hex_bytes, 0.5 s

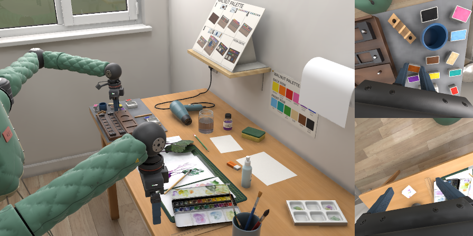R -80 666 848, 0 100 0, -24 0 97, 110. L -341 830 1889, 1 100 0, 2 0 100, 29. Base. Camera 857, -1 43 90, 100 2 0

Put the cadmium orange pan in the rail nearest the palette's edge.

8008008008008008000007F77846057FF802769FFC800800800
